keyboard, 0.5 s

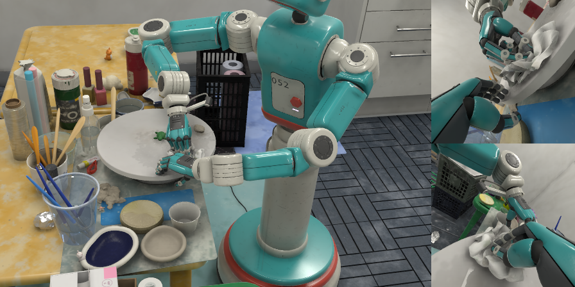R -31 704 951, 27 95 -16, -9 -14 -99, 0, tips 12 27 81, 11 36 81, 4 30 42, -7 28 37, -14 27 33. L -67 718 889, -46 87 21, 70 49 -52, 30, tips 10 -11 82, 14 -51 82, 3 -51 82, -8 -52 80, -19 -52 72. Camera 793, 2 58 82, 100 -4 0

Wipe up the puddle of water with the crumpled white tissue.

R> a2 r1 s3 L> x1 index 0 0 1 middle 0 -1 1
